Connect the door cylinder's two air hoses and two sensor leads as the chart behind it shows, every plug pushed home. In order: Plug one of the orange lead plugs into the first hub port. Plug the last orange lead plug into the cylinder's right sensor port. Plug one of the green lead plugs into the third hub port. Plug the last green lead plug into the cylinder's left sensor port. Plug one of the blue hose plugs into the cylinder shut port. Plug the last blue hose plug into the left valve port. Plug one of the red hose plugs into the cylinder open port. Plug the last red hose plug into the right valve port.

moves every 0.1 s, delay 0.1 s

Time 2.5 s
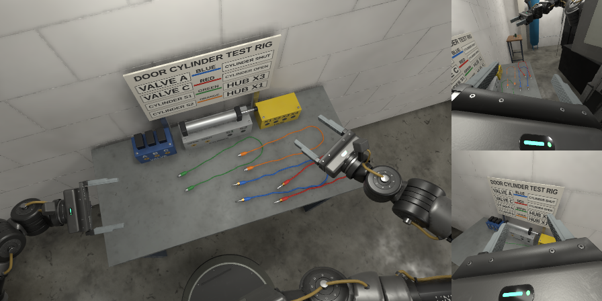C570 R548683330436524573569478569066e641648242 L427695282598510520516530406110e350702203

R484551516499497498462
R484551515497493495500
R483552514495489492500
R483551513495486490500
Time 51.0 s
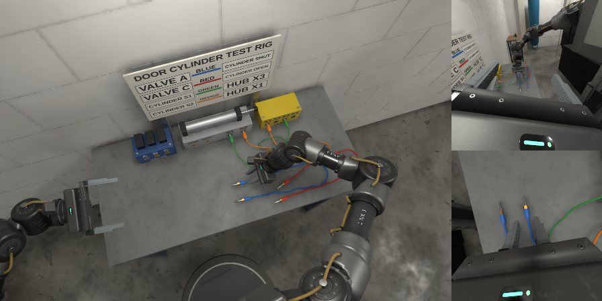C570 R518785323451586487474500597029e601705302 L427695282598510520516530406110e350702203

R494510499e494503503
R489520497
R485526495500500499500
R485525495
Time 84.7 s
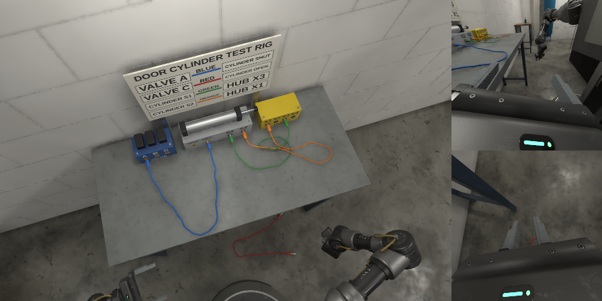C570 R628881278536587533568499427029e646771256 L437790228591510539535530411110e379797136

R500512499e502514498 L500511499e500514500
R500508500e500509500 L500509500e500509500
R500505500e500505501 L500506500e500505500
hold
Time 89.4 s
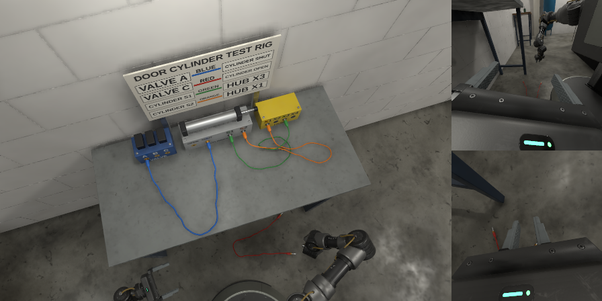C570 R621951275539588529560500420029e632843271 L437852228591510539535530411110e379859136

R464535483499519500500e438547536
R464533484500520500500
R465533484500520500500
R465533484500520500500
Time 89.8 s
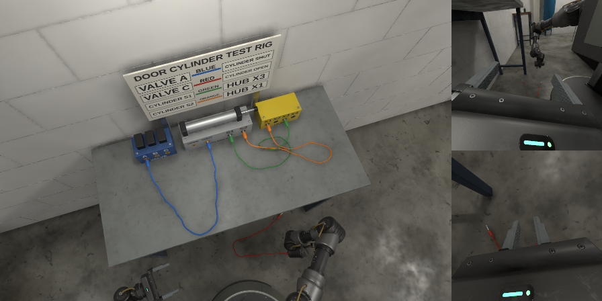C570 R606965268544588518537500407029e608861282 L437852228591510539535530411110e379859136

R466534485500520500500
R466537484500519501500
R469540484500518501500
R475543486500516501500
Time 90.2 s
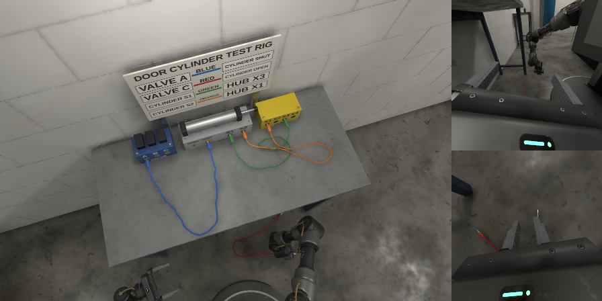C570 R592980261547588505510500401029e592876282 L437852228591510539535530411110e379859136

R484542489500513501500e477527490
R497534493
R505524497500502500500
R506512499
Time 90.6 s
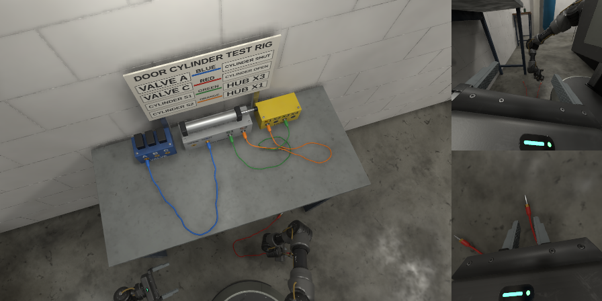C570 R588995257547588498495500400029e586885277 L437852228591510539535530411110e379860136

hold
R500499501500500501500
R500499501
hold
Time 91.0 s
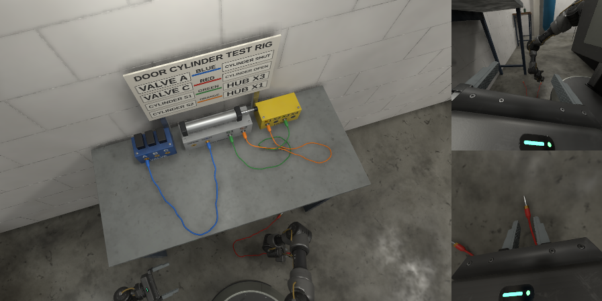C570 R589997257547588498495500400029e586885277 L437852228591510539535530411110e379860136

R503506499
R509517499500500499500
R514527499499499498500
R516532498499499497500
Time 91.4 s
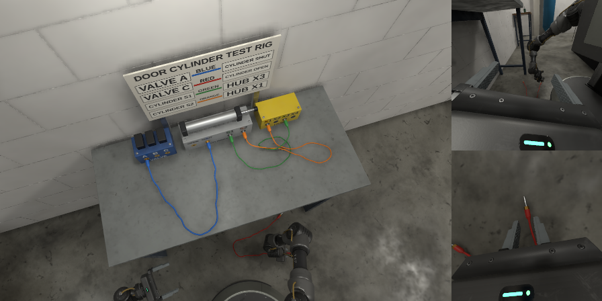C570 R591999257548588498495500400029e586889275 L437852228591510539535530411110e379860136

R514529499
R510521499
R506512500
R503505499
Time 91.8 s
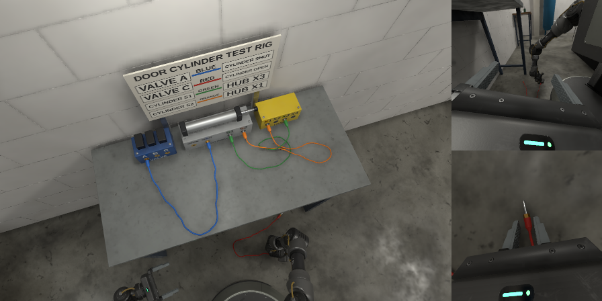C570 R596999257550587497496499400029e584895270 L437852228591510539535530411110e379860136

hold
hold
hold
R500500500500500500472
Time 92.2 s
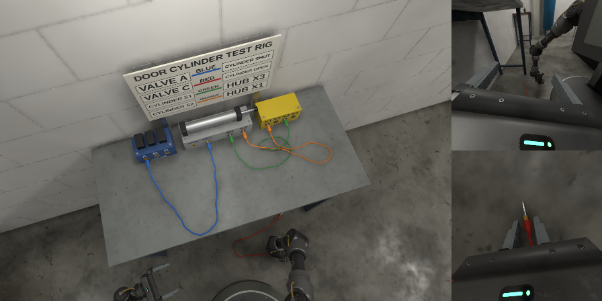C570 R597999257550587498496500400029e584895269 L437852228591510539535530411110e379860136

hold
hold
hold
hold
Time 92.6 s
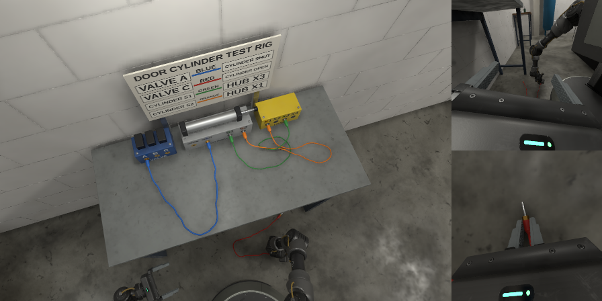C570 R597999257550587497496500400014e584895269 L437852228591510539535530411110e379860136

hold
R500499500 L500499500
R500497500e497496501 L500497500e500496500
R500494501e497493501 L500493500e500493500
R499490501e498490500 L500490500e500489499
R500487500e500487500 L500487500e500487499
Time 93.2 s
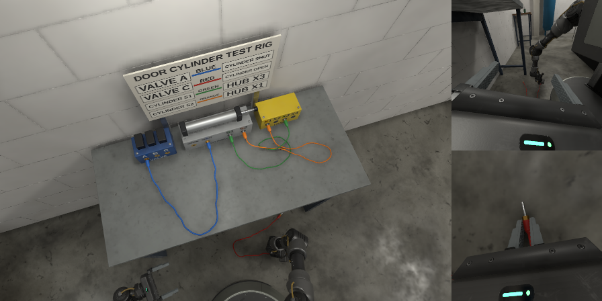C570 R597999257550587497496500400014e583893270 L437850228591510539535530411110e379857136

R500483500e500483500 L500483499e500483500
R500480500e500480500 L500480499e500480500
R500477500e501477500 L500477500e500478500
R500474500e502476501 L500475500e500477501
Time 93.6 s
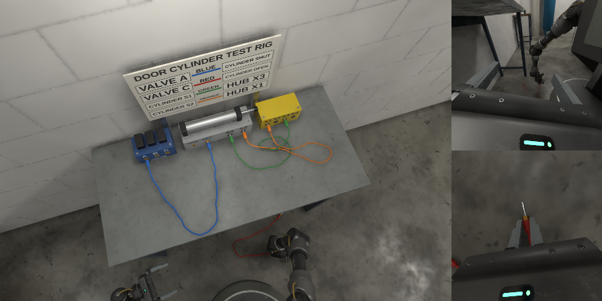C570 R597999257550587498496500400014e583885270 L437842228591510539535530411110e379849136

R500473500e502475502 L500473500e500476501
R500474500e501476502 L500474500e500476500
R500476499e500477501 L500476500e500477500
R500478500e500478500 L500478500e500477500
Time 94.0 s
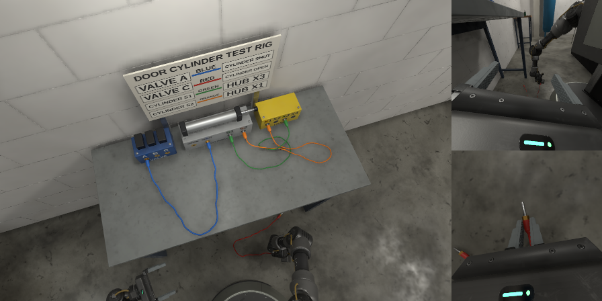C570 R597992257550587498496500400014e584874271 L437831228591510539535530411110e378839136

R500479500e500479499 L501478500e500478500
R500479500e500479500 L500478500e500478500
R500479500e500479500 L500480500e500479500
R500478500e500478500 L500479500e500479500
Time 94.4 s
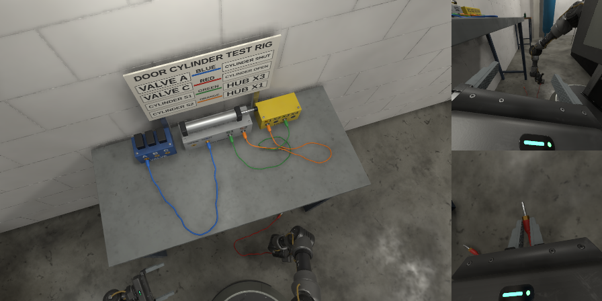C570 R597983257550587498496500400014e584865271 L437822228591510539535530411110e378830136

R500477500e500478500 L500478500e500478500
R500478500e500478500 L500478500e500478500
R500479500e499479499 L500479500e500478500
R500478499e499478499 L500478499e500478500
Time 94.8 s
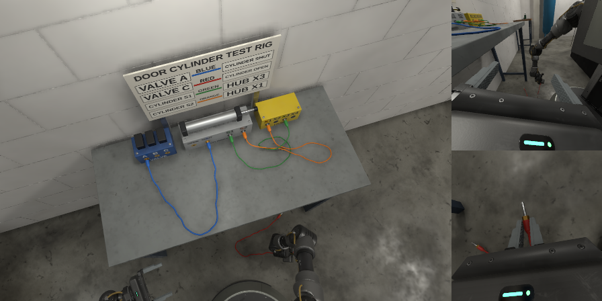C570 R597974257550587497496500400014e584856270 L437813228591510539535530411110e378821136

R500476500e500476500 L500476499e500477500
R500476500e501476501 L500475500e500476500
R500477500e501477501 L500477500e500477500
R500478500e500478500 L500478500e500478500
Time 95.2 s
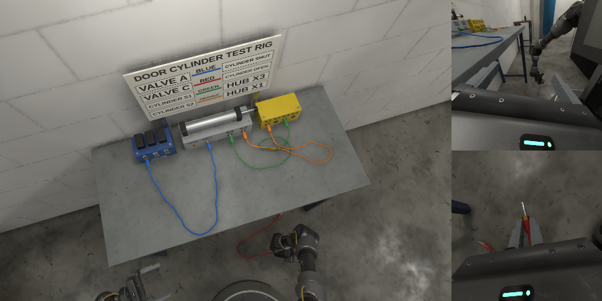C570 R597964257550587498496500400014e584847271 L437803228591510539535530411110e378812136

R500479500e499479499 L500479500e500479500
R500478500e500478500 L500477500e500478500
R500477500e500478500 L500477500e500478500
R500478500e500478500 L500479500e500478500
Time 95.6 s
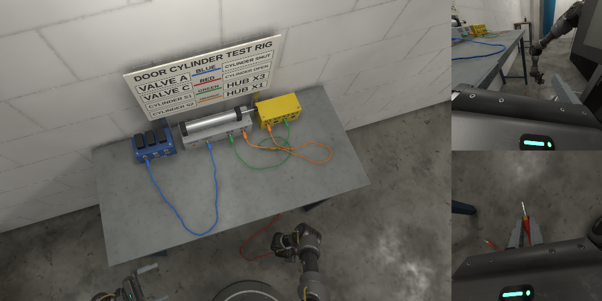C570 R597955257550587498496500400014e584838271 L437794228591510539535530411110e378803136

R500478500e500478500 L500478500e500478500
R500479500e500479500 L500478500e500478500
R500479500e500479500 L500479500e500479500
R500479500e500479500 L500479500e500479500
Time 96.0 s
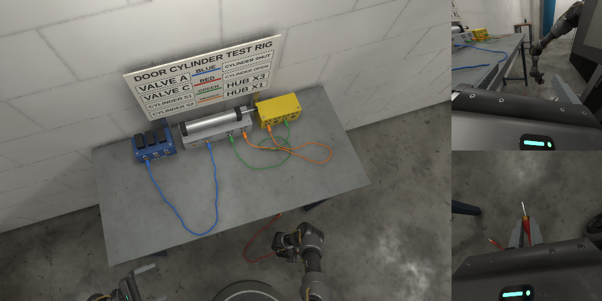C570 R597946257550587497496500400014e584829271 L437785228591510539535530411110e378794136

R500479500e500479500 L500479500e500479500
R500478500e500479500 L500478499e500479500
R500478500e500478500 L500479499e500479500
R500479500e500478500 L500479500e500478500
